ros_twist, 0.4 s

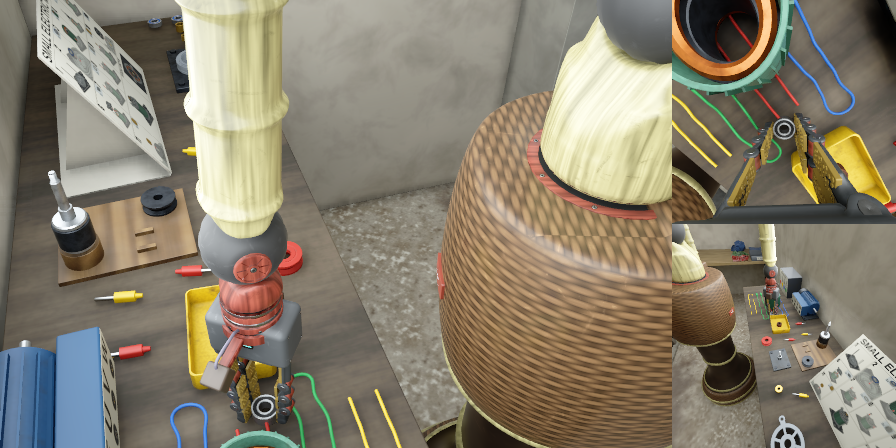R 419 145 22, 1 0 -100, 96 -26 1, 33. Camera 309 561 699, 4 -74 -67, -100 -4 -1

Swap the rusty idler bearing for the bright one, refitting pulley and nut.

twist: {linear: {x: 0.005, y: -0.022, z: 0.166}, angular: {x: 0.00, y: 0.00, z: -0.20}}
gripper: {position: 0.023}
